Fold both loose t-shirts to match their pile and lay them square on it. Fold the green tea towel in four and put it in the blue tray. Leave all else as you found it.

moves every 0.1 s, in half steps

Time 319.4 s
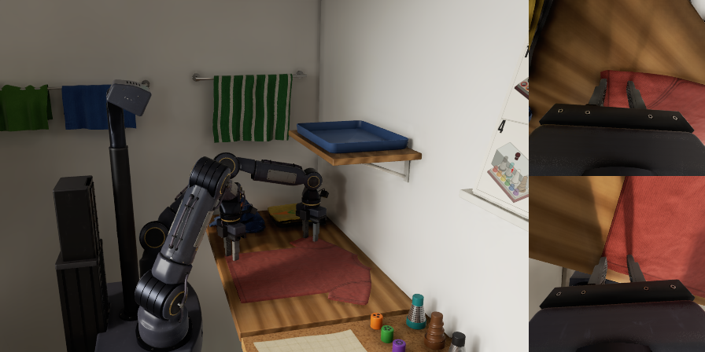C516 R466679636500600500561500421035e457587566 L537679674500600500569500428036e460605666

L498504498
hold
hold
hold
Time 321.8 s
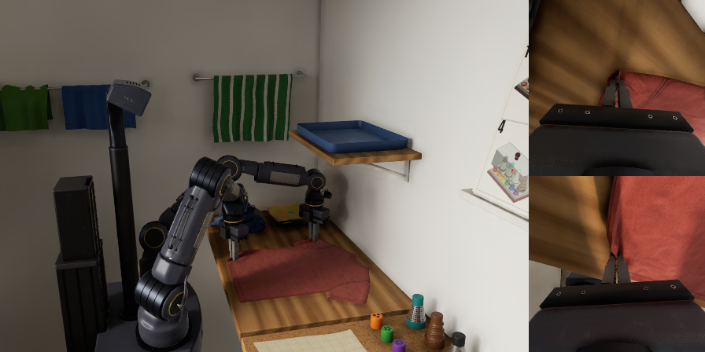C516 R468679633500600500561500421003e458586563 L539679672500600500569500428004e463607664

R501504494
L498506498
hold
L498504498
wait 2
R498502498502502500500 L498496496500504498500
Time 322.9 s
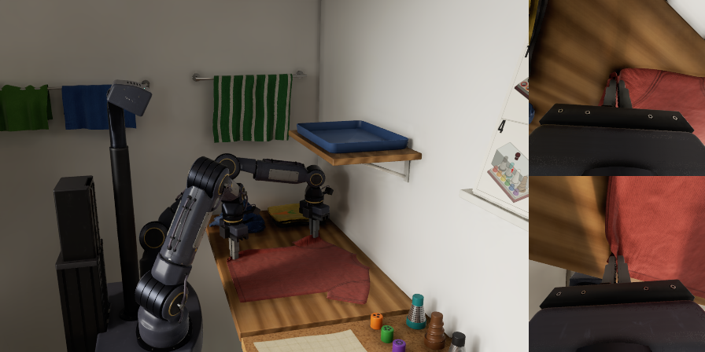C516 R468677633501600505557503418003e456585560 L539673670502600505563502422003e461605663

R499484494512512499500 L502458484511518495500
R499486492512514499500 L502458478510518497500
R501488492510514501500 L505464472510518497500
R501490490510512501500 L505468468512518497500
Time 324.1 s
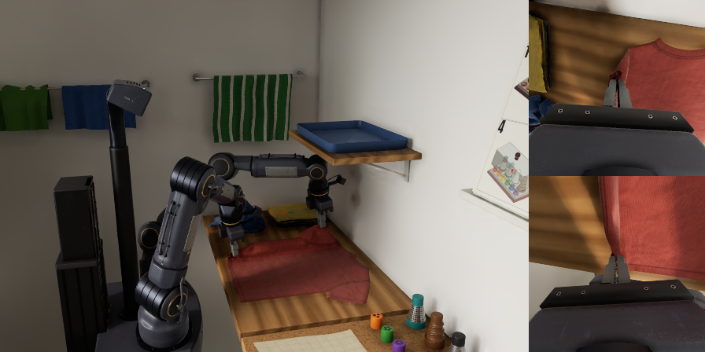C516 R469671627504596527532524408003e449581543 L544655650512596525530521407003e460601647

R501496488510510501500 L508492457510516499500
R501496488510510501500 L508494457510516499500
R501498488510512503500 L509498455510516501500
R501498488510512503500 L508500457512516501500
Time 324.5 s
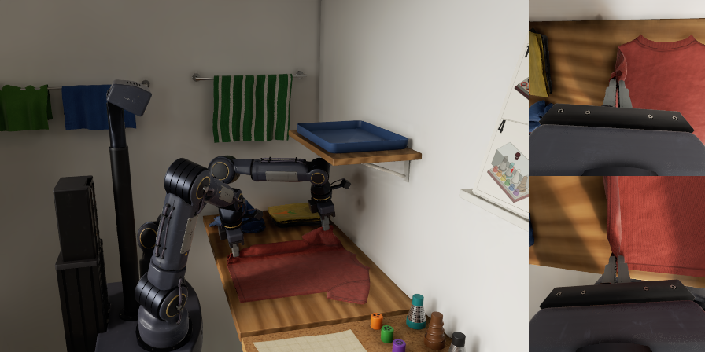C516 R470671624505594534524532408003e446581538 L546654640515594531519528406003e461602640

R501500488510512503500 L506504456512516501500
R501500488510510503500 L506504458512516501500
R501500490508510503500 L506506462510516501500
R499500492506508503500 L505508470508512501500
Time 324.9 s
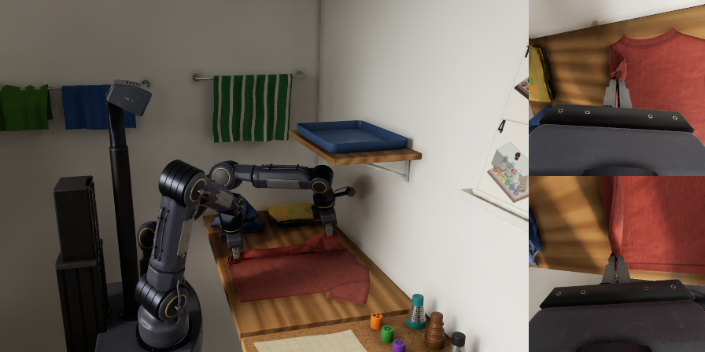C516 R471671622505592539517538409003e444581533 L548655632518591537509536407003e463605633

R498500496506506501500 L502506478506508501500
R498500498 L501504490502504500500
hold
hold
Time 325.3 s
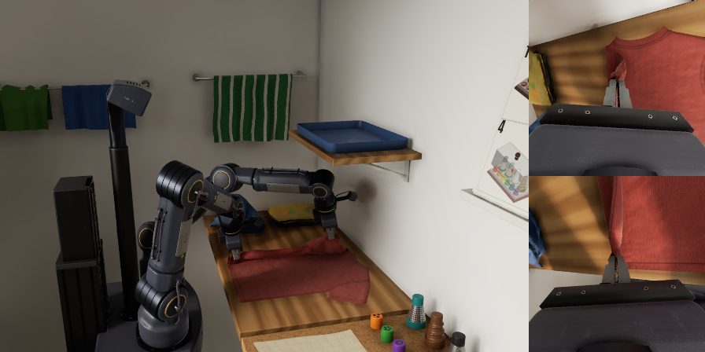C516 R471671621506591542513541410003e443581532 L549657628519590539504539408003e464606631

L496498500
hold
hold
R498500502
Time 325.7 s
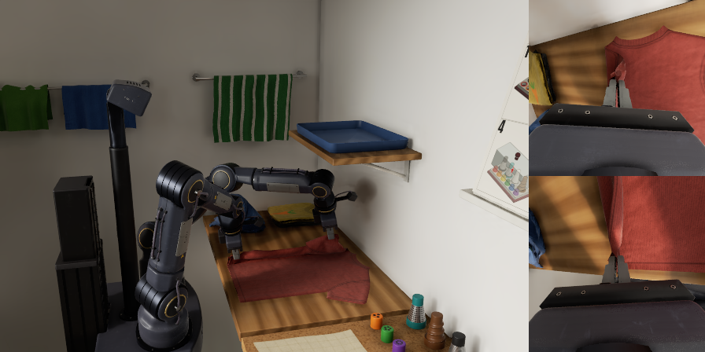C516 R471671621506591542513541410003e443581532 L549657628519590538504538408003e463606631

R498500504
hold
hold
hold
R498500498502502500500 L501502494502504500500
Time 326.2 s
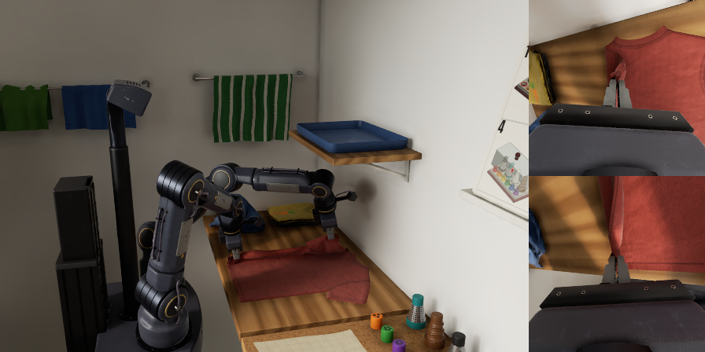C516 R471671622506591542513541410003e443581532 L549657628519590539504539408003e464606631

R498502496504506502500 L502506484506508501500
R499502494506508503500 L502510476508510501500
R501502492508510503500 L505514472510512501500
R501504490510510503500 L505520470512514503500
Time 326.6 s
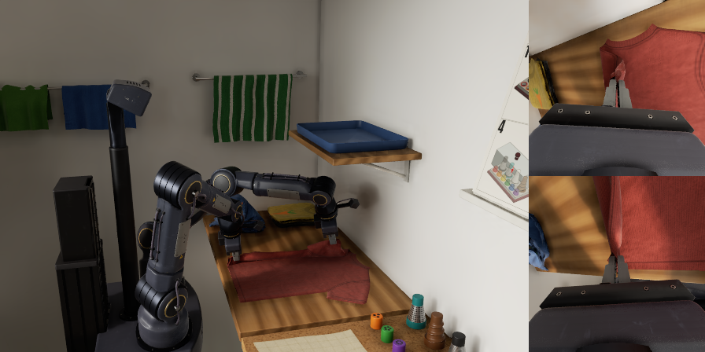C516 R471672620507589546507545411003e442581530 L550660623522588543496544410003e464608627

R501506492512510503500 L505522468512516503500
R499506494510512505500 L505524474514518503500
R499506494510512505500 L502528476514518503500
R499508494512512505500 L502532478512516503500
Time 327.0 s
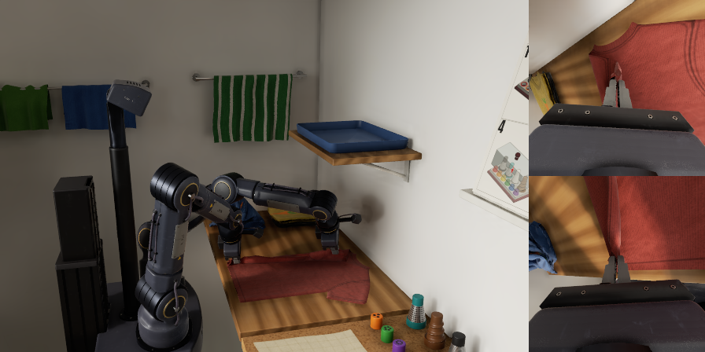C516 R471673618508585552498552415003e441581528 L552666617525584548484553416003e466612621

R498508496512512505500 L502532482512516503500
R500508498 L501534488508512501500
R498510498502502500500 L501534492504506500500
R498508500 L500528496
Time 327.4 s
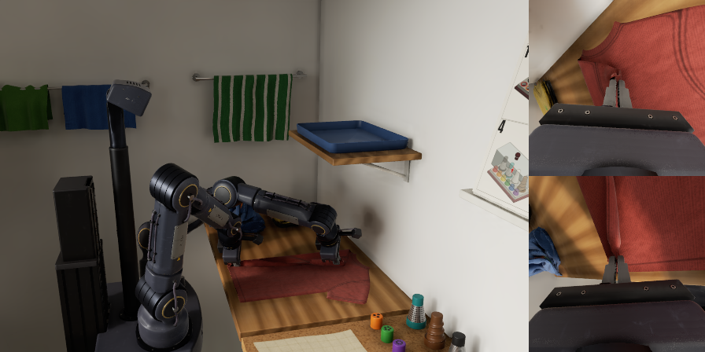C516 R471676617509583555493556417003e441581527 L552674614527582551477556421003e466614618

R498504500 L498520498
R498502502 L498508500
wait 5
L498498502
hold
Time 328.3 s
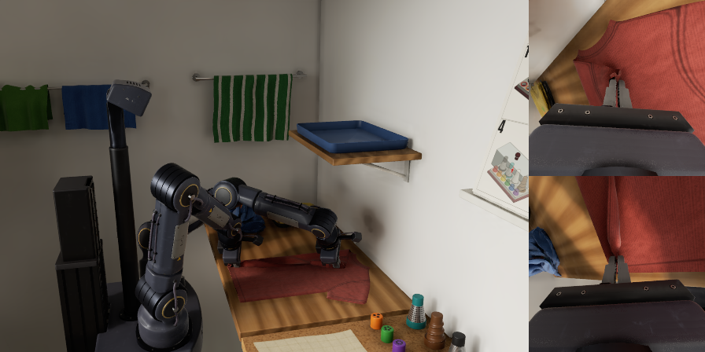C516 R471676618509583555493556417003e441581527 L552675614527582550477556421003e467615618

hold
R498498500500500500510 L498500502500500500510
R498498500496500502504 L498498502498498500504
R498498500492500501509 L498498500494498501509
R498498498488500501500 L498496498488498501500
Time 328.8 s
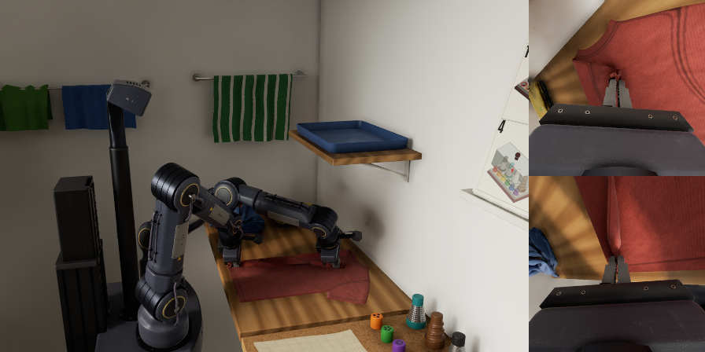C516 R471676617508585553493553416003e441581528 L552675614526583549478555419003e467615619

R498498498484498500517 L498496498484498500517
R496496498480496502500 L496496498484498502500
R496496498480498502520 L496496498486498503512
R498498498486498501500 L498496498488498503500
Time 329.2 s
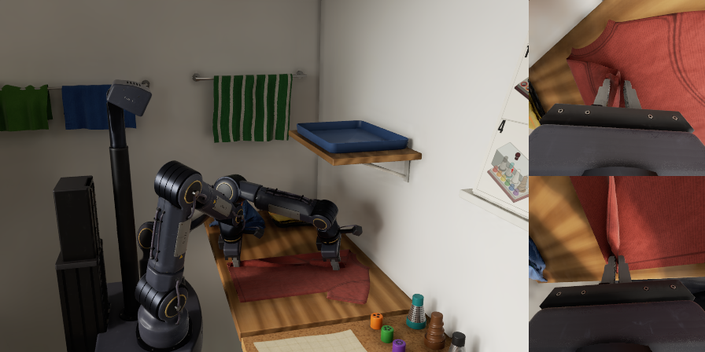C516 R471675616507592539494540408005e442581531 L552675613524589539479544413025e467613623

R498498498490498499500 L498498500490500501500
L498498500
R498498502498500500500 L498498500498500500500
hold
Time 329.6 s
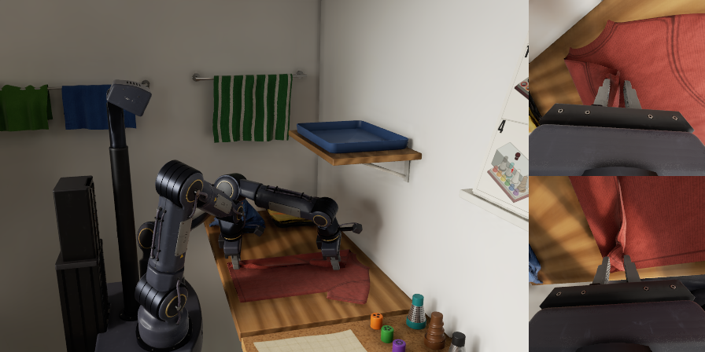C516 R471675616507593536495537407025e443581532 L552675613524590535479540411025e467613624

hold
hold
hold
R500500502494500501500 L496500502496500500500
R500502504490500503503 L496502504490500501503
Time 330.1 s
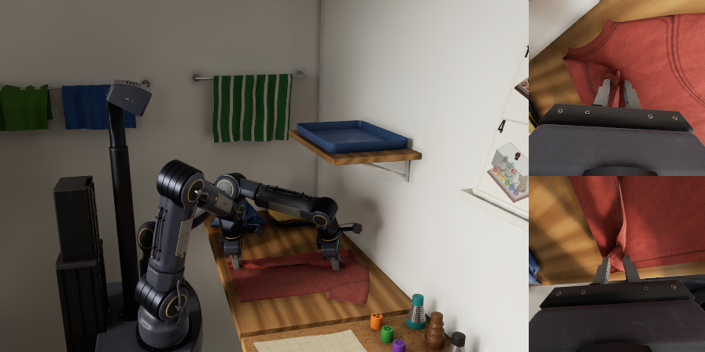C516 R471675616506594534495534406025e443580533 L552675613524591533479538410025e467612625

R501504506483498504503 L497502506486498503500
R502504504480498504503 L497504506483498504500
R500504504486498503503 L498502504488500503500e507498531
L498500502494500499497e507502527
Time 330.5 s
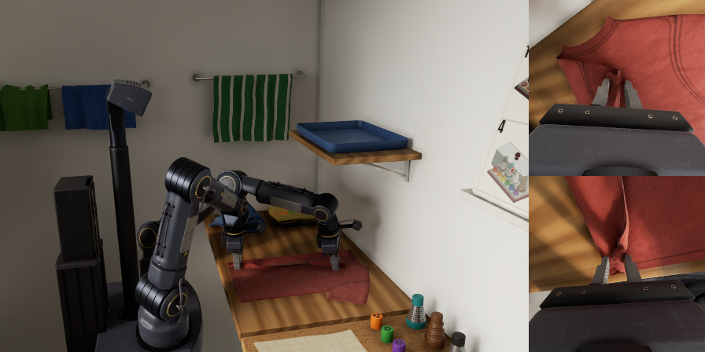C516 R472676617503597524495524403028e447580539 L552676614522594525479529407028e468611630

L498498500e508506519
R498500500492500501500 L498500502494500501500
R500502502481500504500 L498500502486498503500
R500502502483498504500 L498502504486498503504
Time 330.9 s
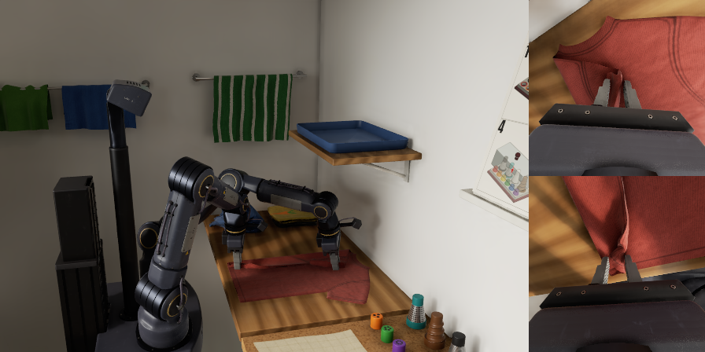C516 R472677618501599516495516401028e448581543 L552676614521596519479523405025e469612635

R500500500492498501500 Le504502520
L496500498498500500500e508506519
R498500500496500500503 L496498500496500500505e508506519
R498502502488500503500 L498500500490500501500e504506522
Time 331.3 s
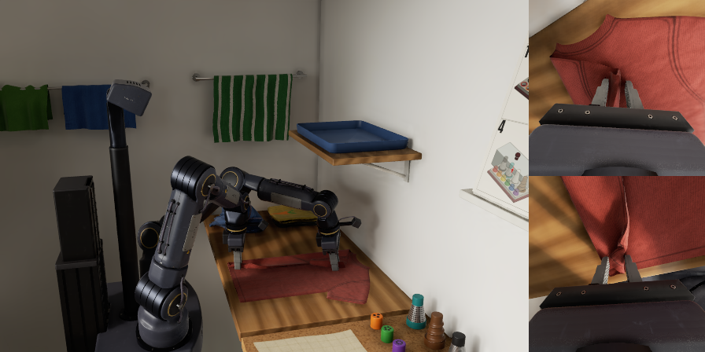C516 R472677617500599512496512401028e449581545 L552676614520597515479519404030e470612639

R498502500484500502500 L498500498486498503500
R499500492486500501500 L495500489488500501500
R498500484 L492498479492500499500
R494500475496498500500 L487498469494500499500
